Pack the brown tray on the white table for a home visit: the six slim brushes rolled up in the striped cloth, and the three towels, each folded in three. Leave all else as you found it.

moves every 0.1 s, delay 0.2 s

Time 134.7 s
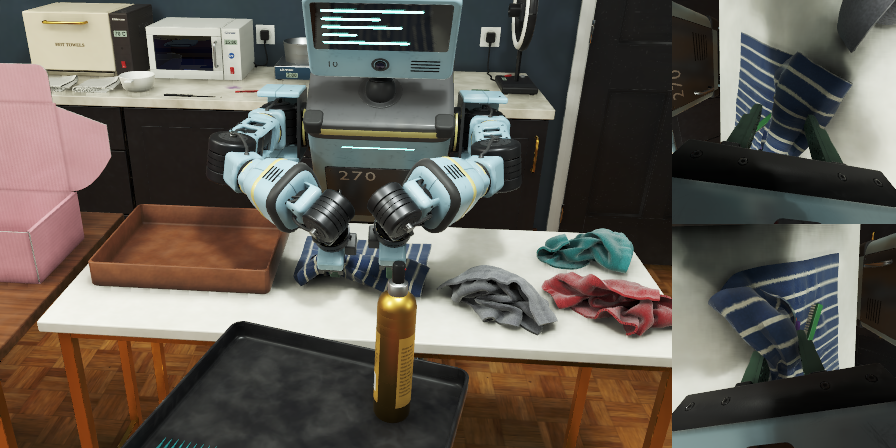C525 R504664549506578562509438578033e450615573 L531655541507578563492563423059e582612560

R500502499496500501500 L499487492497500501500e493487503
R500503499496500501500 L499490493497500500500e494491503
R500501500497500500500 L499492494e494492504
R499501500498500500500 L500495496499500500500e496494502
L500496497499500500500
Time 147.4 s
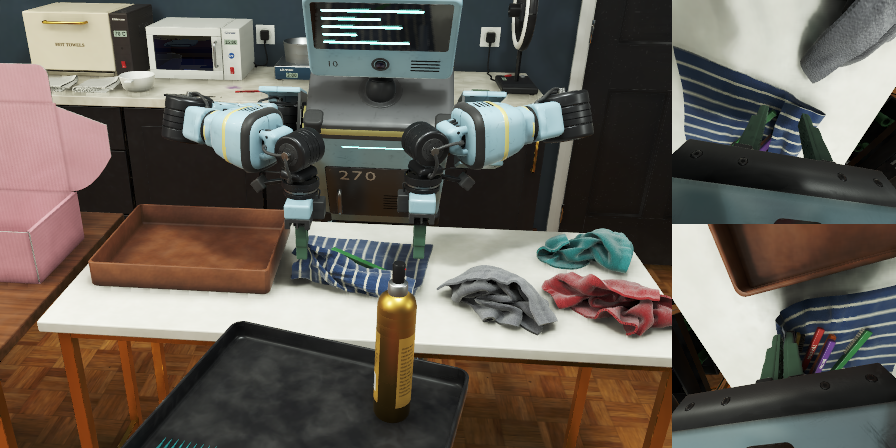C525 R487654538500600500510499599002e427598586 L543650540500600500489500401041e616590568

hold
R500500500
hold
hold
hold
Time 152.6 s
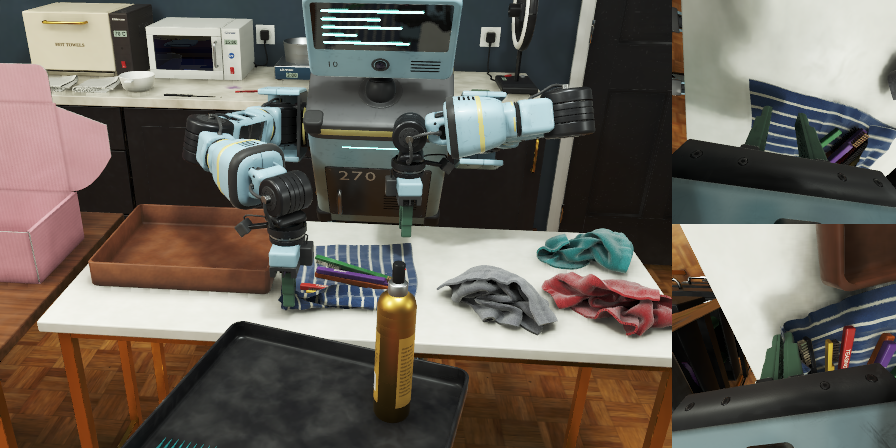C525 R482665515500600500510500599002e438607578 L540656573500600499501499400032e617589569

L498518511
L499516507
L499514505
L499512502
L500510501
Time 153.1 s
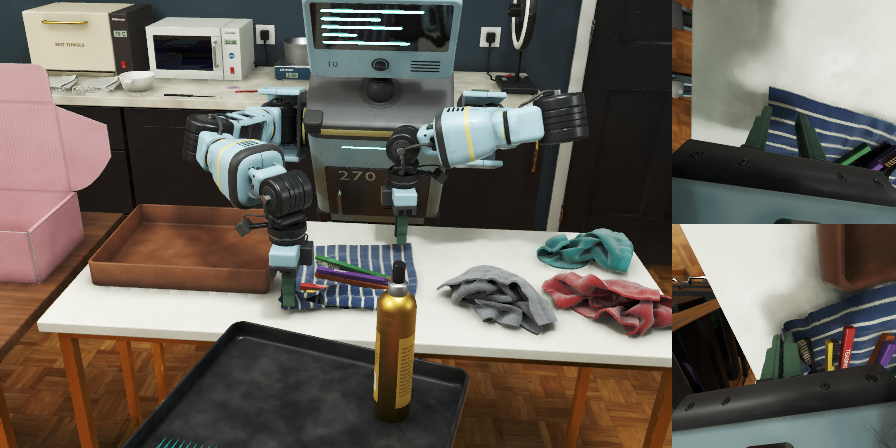C525 R482665515500600500510500599002e438607578 L539665580500600500502500400032e613591567

L500507500
L500506500
L500504500
L500503500
L500502500500500500497
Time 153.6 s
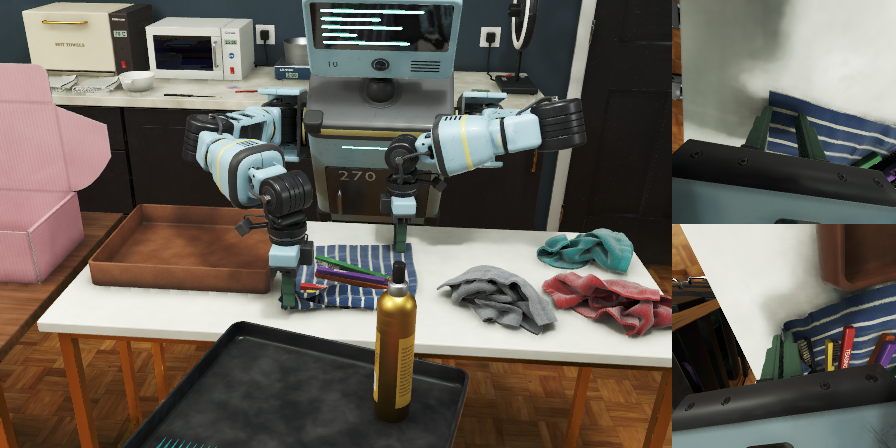C525 R482665515500600500510500599002e438607578 L539669581500600500502500400032e612594565

hold
L500502500500500500490
hold
L501502499499500500510
hold
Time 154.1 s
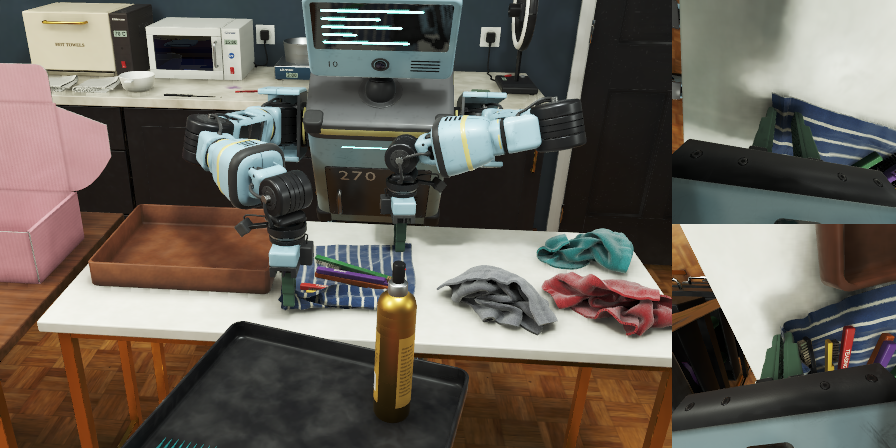C525 R482665515500600500510500599002e438607578 L539669581500600500502500400021e612594565

L500502499500500500500
L500502500
hold
L500502500500500500497
hold
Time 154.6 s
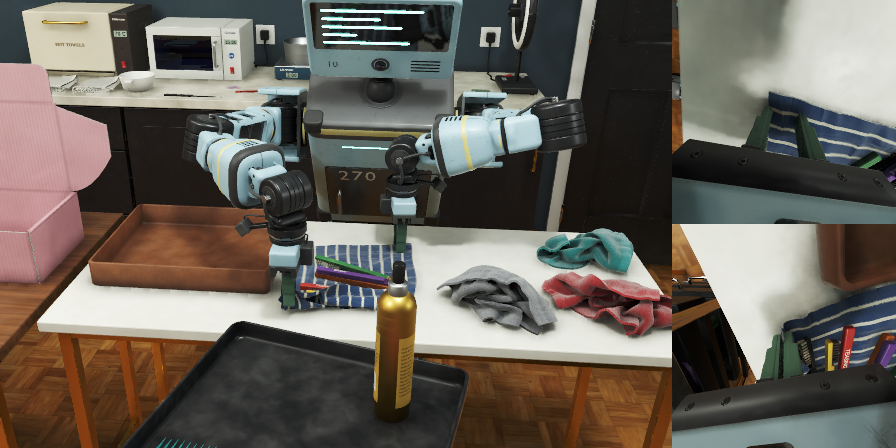C525 R482665515500600500510500599002e438607578 L539669581500600500502500400031e612594565

L500502500500500500497
hold
L501502500500500500497
hold
hold
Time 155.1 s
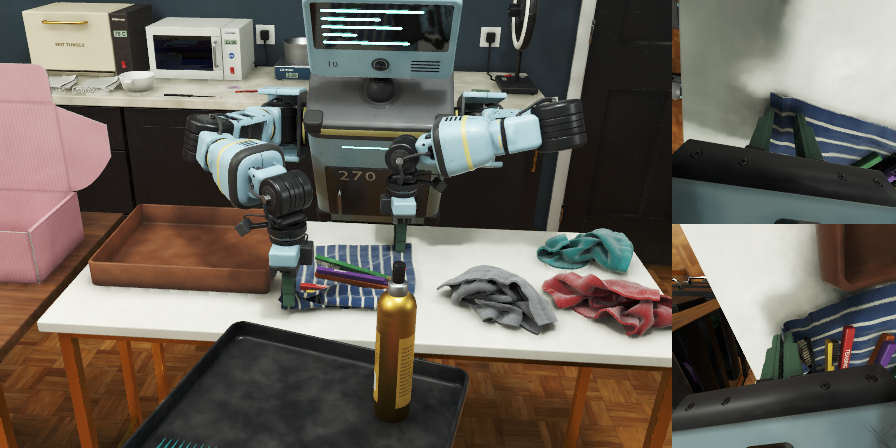C525 R482665515500600500510500599002e438607578 L539669581500600500502500400023e612594565

L500502500499500500497
hold
L500502500500500500497
hold
L500502499500500500497
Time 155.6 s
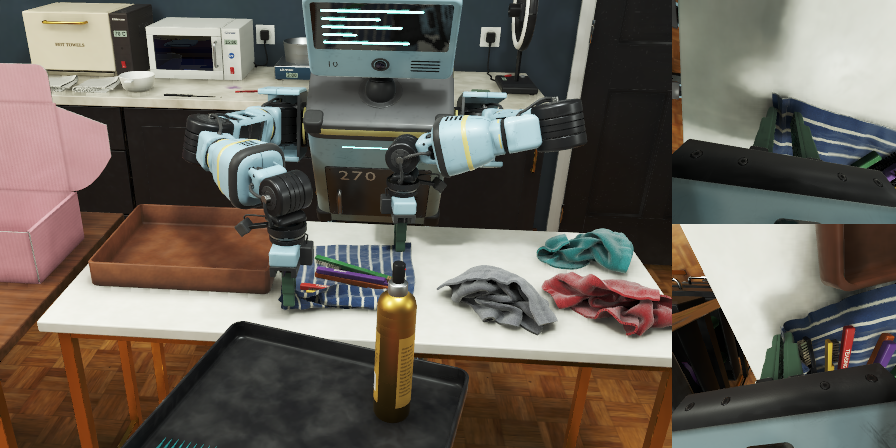C525 R482665515500600500510500599002e438607578 L539669581500600500502500400017e612594565

hold
L501502499500500499497
hold
L500502500500500500497
hold
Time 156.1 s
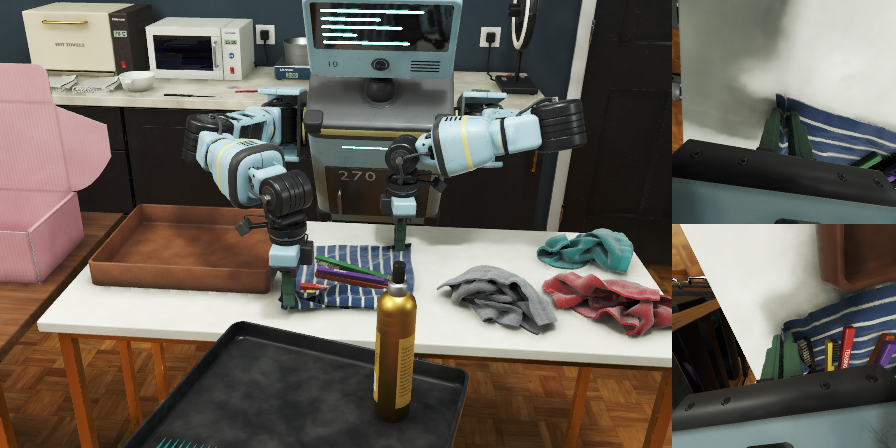C525 R482665515500600500510500599002e438607578 L539669581500600500502500400011e612594565

L500502500500500500497
hold
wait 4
R500500500 L501501500
R500500501 L501500500
R501500502 L502499501500501500500
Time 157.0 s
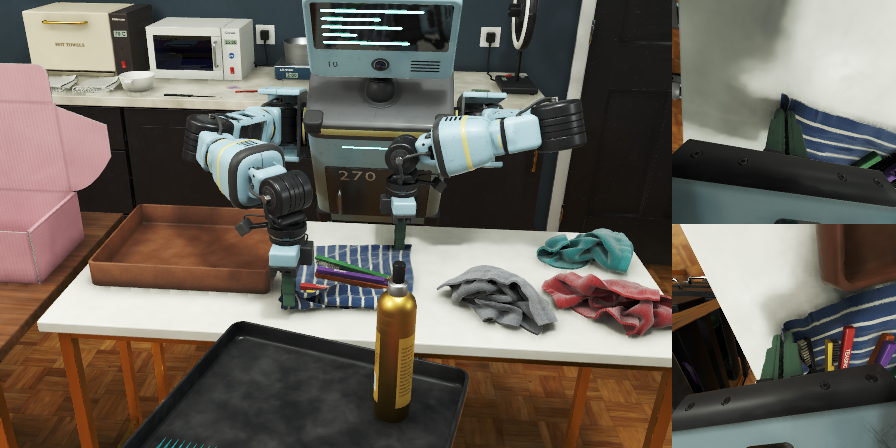C525 R482665515500600500510500599002e438607578 L539669581500600500502500400002e612594565

R502500504 L504498502
R502500506500501500500 L506497504500501500500
R503500508 L507497505500502500500
R504501509500502500500 L508498505500503500500
R504501510 L510499505500503500500e509496504
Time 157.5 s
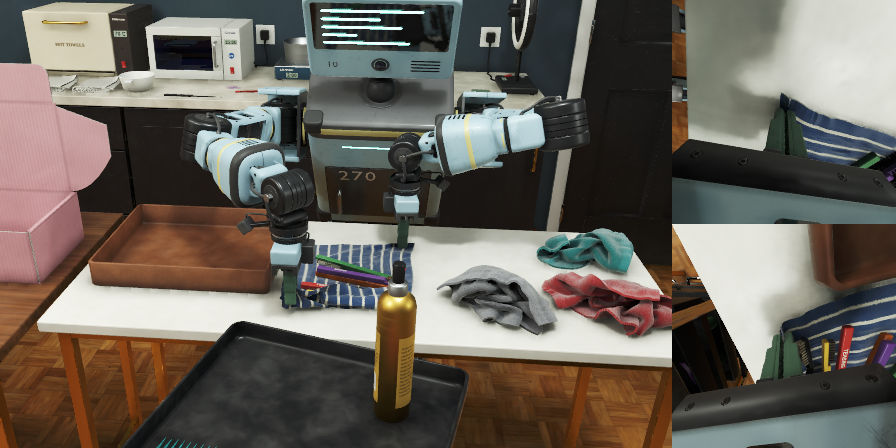C525 R483665517500600500511500599002e437607579 L541668582500600500500500400002e614594566

R504501510500502500500 L511500506500503500500
R504501510500502500500 L511500507500503500500
R505501510501502500500e497495502 L511500506500503500500
R505501510501502500500 L511500506500503500500
R505501511500502500500 L511500506500503499500
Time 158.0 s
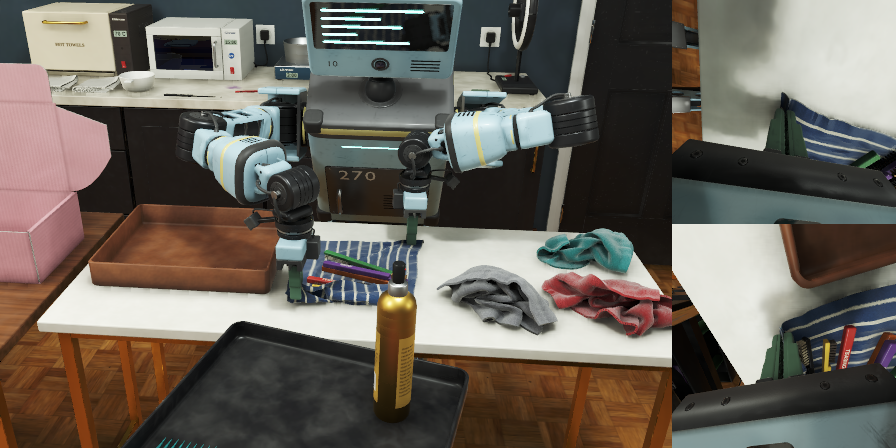C525 R485666522500600500515500599002e434606580 L547668585500600500495500400002e619593568

R504501511500502500500 L510500506500503499500
R503500509500502500500 L509500505501503500500
R503500507 L507500504501503500500
R503501505500501500500 L505500503
R502501503 L503500502500501500500
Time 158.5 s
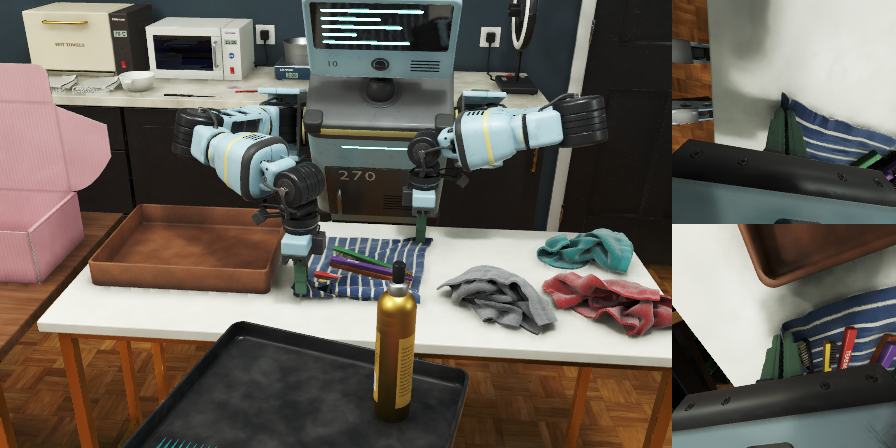C525 R488666527500600500518500598002e433604581 L552668588500600500489500401002e624593569

L502500501
hold
hold
hold
R500499500
R499498500
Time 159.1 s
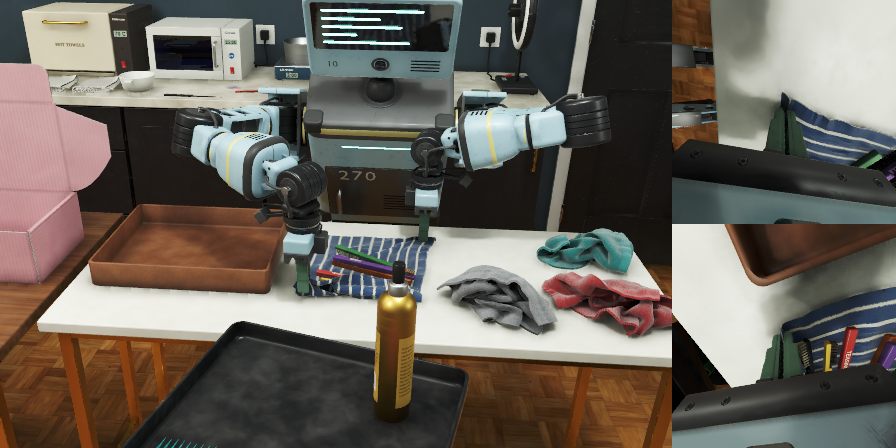C525 R488667528500600500519500598002e432604581 L553668589500600500488500401002e626594570

R499496499
R499495498
R499494498
R498493498
R498492498
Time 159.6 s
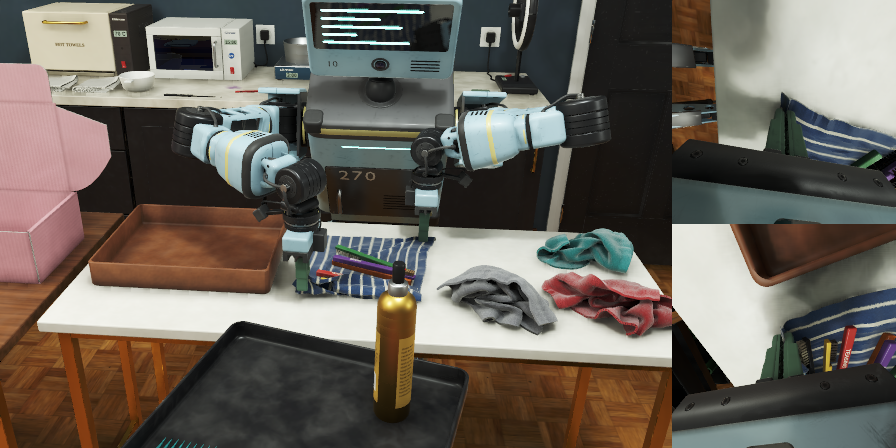C525 R488665528500600500519500598002e432604581 L553668589500600500488500401002e626594570

R498491498
R498492498
R498492498
R498492498
R498493497
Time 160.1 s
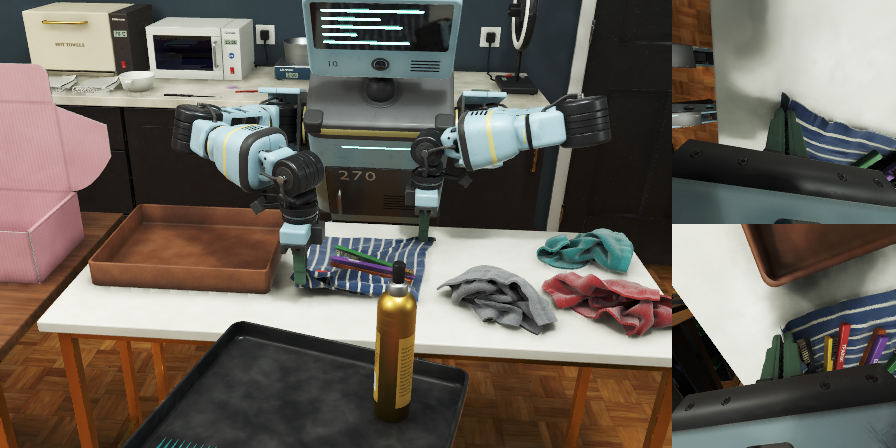C525 R487661527500600500519500598002e432602582 L553668589500600500488500401002e626594570

R498494498
R499494498
R499495499
hold
hold
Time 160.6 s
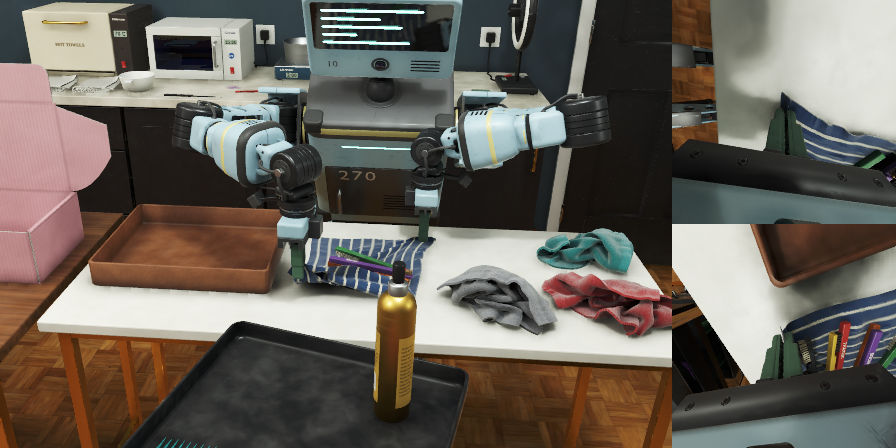C525 R486657526500600500519500598002e433601582 L553668588500600500488500401002e626594570

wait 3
R500501499
R500503500
R500506500
R500508501e501500499
R500511501
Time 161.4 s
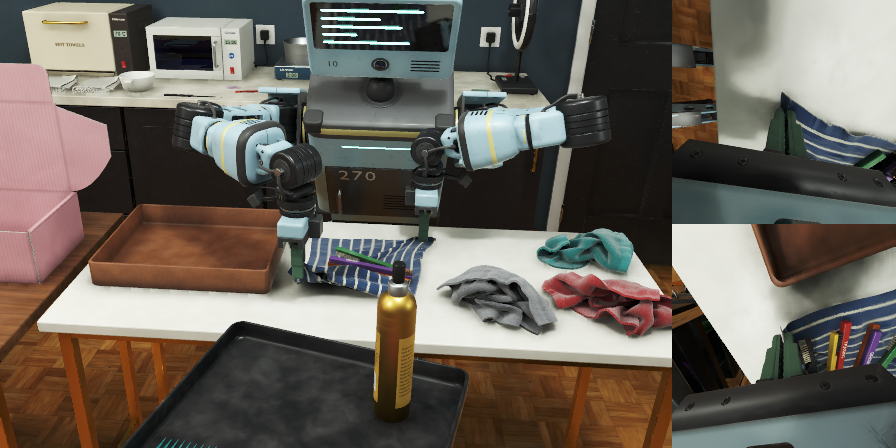C525 R486657526500600500519500598002e433601582 L553668588500600500488500401002e626594570

R501513501
R501513501
R501513501
R501512501
R501510501
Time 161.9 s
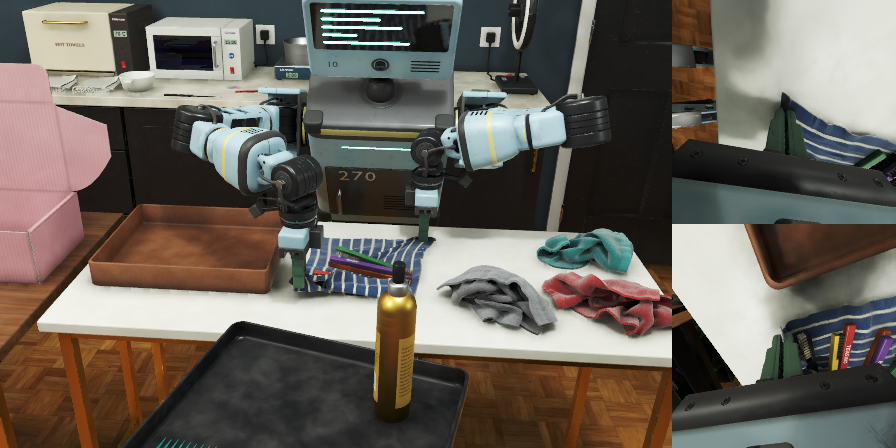C525 R486663526500600500519500598002e432603581 L553668589500600500488500401002e626594570

R500507501
R500505501
hold
hold
hold
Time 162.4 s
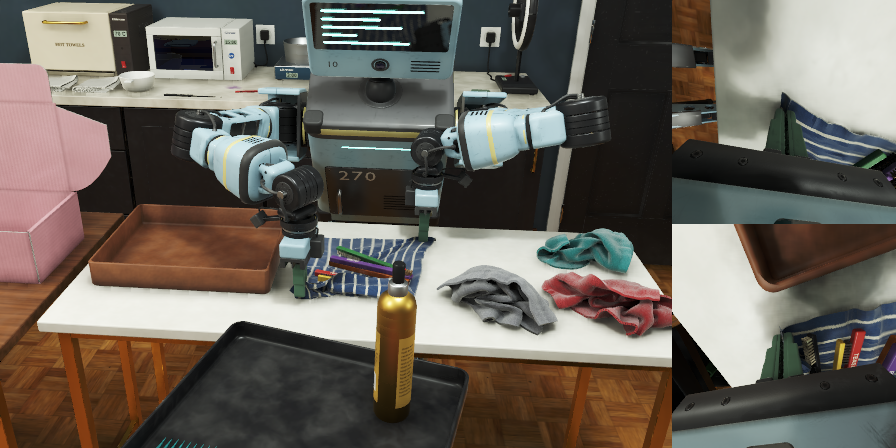C525 R487668527500600500519500598002e432606581 L553668589500600500488500401002e626594570

R500500499500500500522
hold
R500500500
hold
hold
hold
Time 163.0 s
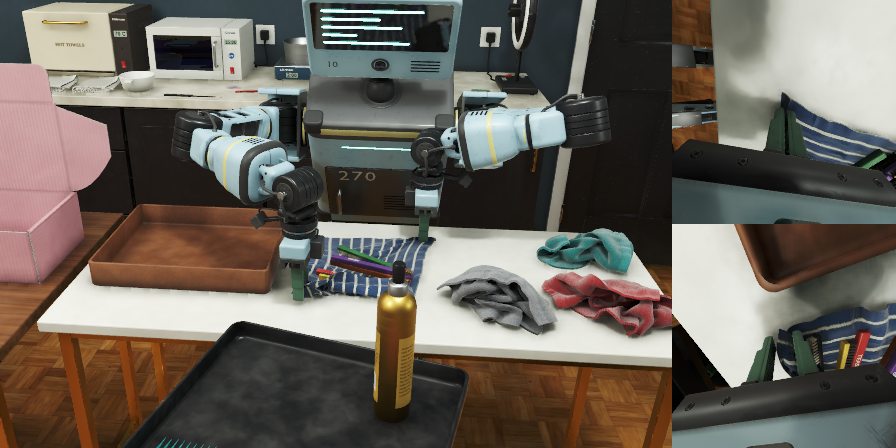C525 R487668527500600500519500598024e432606581 L553668589500600500488500401002e626594570

R500499499
R499497498500500500503
R499494497
R500491495500500500506
R500489495
R501488496500500500508
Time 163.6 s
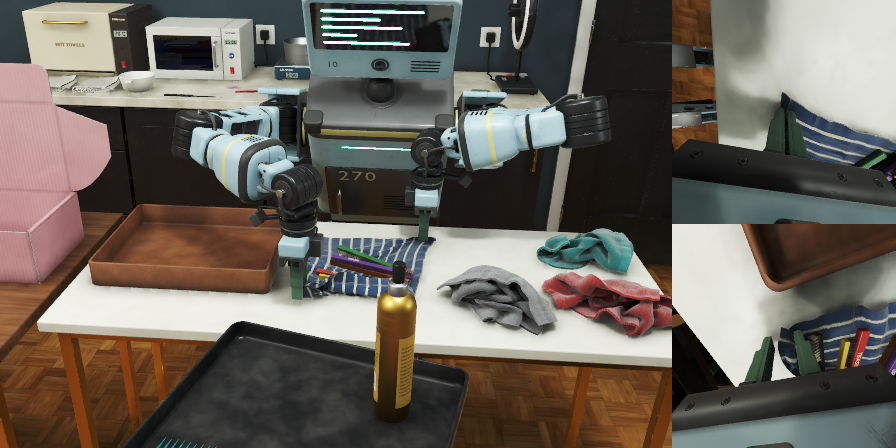C525 R486666526500600500519500598033e432605581 L553668589500600500488500401002e626594570

R504487499500499500500e506491499
R507486502500499500512
R510485506500499500500
R513485509500498500512
R514486511500498500500
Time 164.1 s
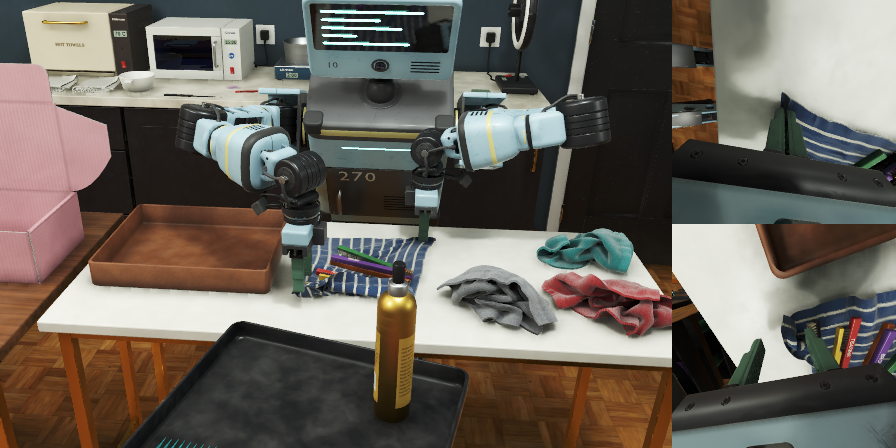C525 R488659525500600500518500598053e435602581 L553668589500600500488500401002e626594570

R514487512500498500508
R512488510
R511490508500499500503
R508493506
R505495504
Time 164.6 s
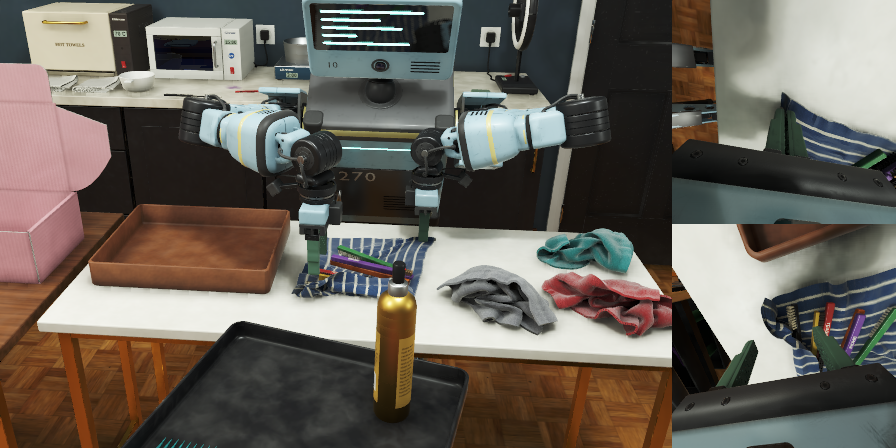C525 R496652530500600500515500599077e437598581 L553668589500600500488500401002e626594570

hold
R501500500500499500500
R500500500
hold
R499500500500500500497
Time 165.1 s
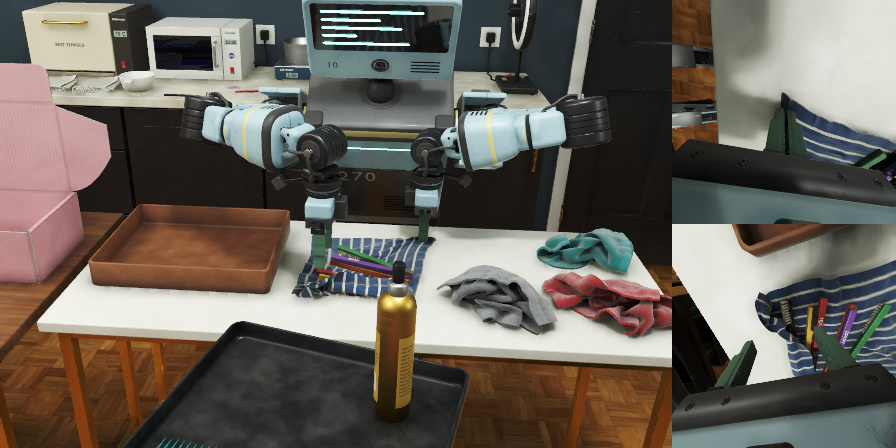C525 R498650532500600500514500599077e438597581 L553668589500600500488500401002e626594570

R499502500
R499504501500500500497
R498507502500501500500
R496510502500501500497e496501501
R495513503
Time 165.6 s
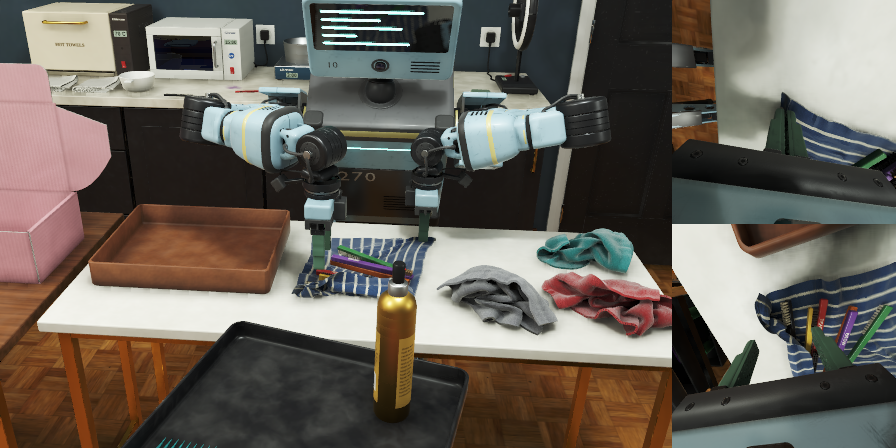C525 R497651532500600500514500599070e437597581 L553668589500600500488500401002e626594570

R494514503500500500497
R494515503501501500500
R495514503500501500497
R496515503
R497514502500500500497
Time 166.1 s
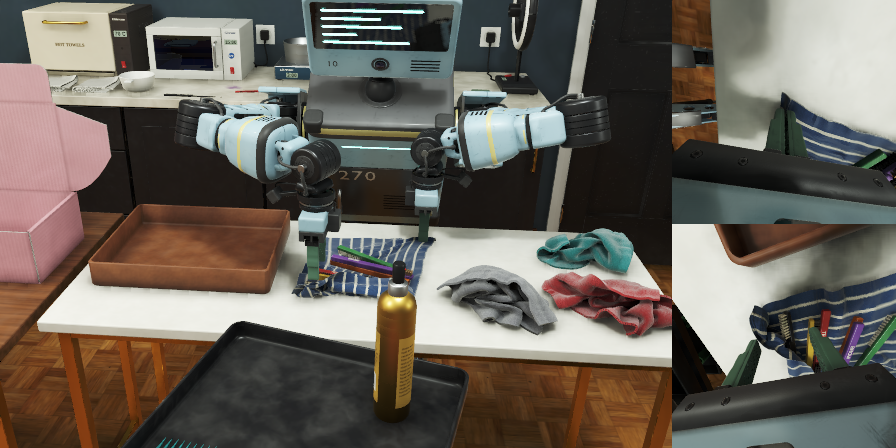C525 R494659534500600500515500599061e434600582 L553668589500600500488500401002e626594570

R498514501
R499514500500500500497
R500512500
R500510500500500500497e500501500
R500507500
